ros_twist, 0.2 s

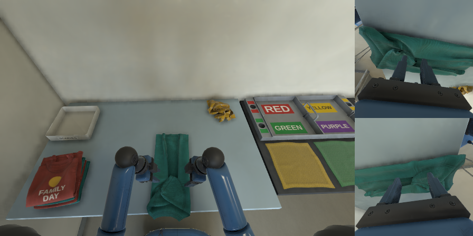R 374 -47 96, 7 34 -94, -100 1 -7, 65. L 376 95 100, 7 -35 -93, 100 2 7, 35. Base. Head 0 50. Camera 106 0 819, 64 0 -76, 0 -100 0

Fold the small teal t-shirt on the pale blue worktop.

right_twist: {linear: {x: 0.178, y: 0.017, z: 0.013}, angular: {x: -0.30, y: -0.19, z: -0.03}}
right_gripper: {position: 0.055}
left_twist: {linear: {x: 0.178, y: 0.013, z: 0.001}, angular: {x: 0.34, y: -0.18, z: -0.01}}
left_gripper: {position: 0.038}
cmd_vel: {linear: {x: 0.000, y: 0.000}, angular: {z: 0.00}}
head: {pan: 0.00, tilt: 0.00}
